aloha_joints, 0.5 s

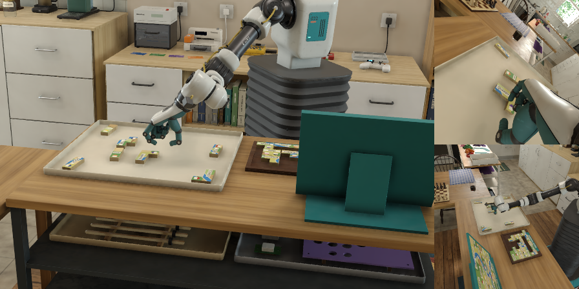R joints 28 49 64 7 -101 95, 367 -700 54, 0 0 -100, -50 -87 0, 23, tips 16 21 107, 17 74 108, 6 44 74, -10 40 66, -21 39 60. Torso joints 282. Base. Camera 2001 -1259 708, -85 39 -35, 40 92 3
[0.495, 0.861, 1.119, 0.127, -1.756, 1.657, 0.24, 0.016, 0.021, 0.107, 0.017, 0.074, 0.108, 0.006, 0.044, 0.074, -0.010, 0.040, 0.066, -0.021, 0.039, 0.060, 0.282, 0.000, 0.000, 0.000]

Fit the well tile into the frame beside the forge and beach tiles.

[0.506, 0.857, 1.098, 0.121, -1.743, 1.650, 0.24, 0.016, 0.021, 0.107, 0.017, 0.074, 0.108, 0.006, 0.044, 0.074, -0.010, 0.040, 0.066, -0.021, 0.039, 0.060, 0.282, 0.030, 0.134, -0.057]
